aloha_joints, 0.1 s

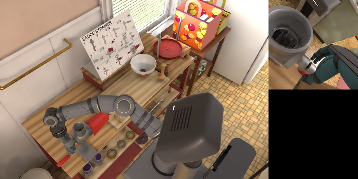R joints -1 61 59 64 -33 86 -128, 463 270 175, 33 5 -94, -94 5 -33, 43, tips 13 12 105, 17 67 105, 4 67 105. Torso joints 554. Base. Camera -102 424 1220, 42 -47 -78, -74 -67 1
[-0.022, 1.066, 1.029, 1.121, -0.575, 1.505, -2.231, 0.53, 0.013, 0.012, 0.105, 0.017, 0.067, 0.105, 0.004, 0.067, 0.105, 0.554, 0.000, 0.000, 0.000]

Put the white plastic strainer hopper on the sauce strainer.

[0.015, 0.979, 1.055, 1.160, -0.545, 1.513, -2.174, 0.53, 0.013, 0.012, 0.105, 0.017, 0.067, 0.105, 0.004, 0.067, 0.105, 0.554, 0.000, 0.000, 0.000]
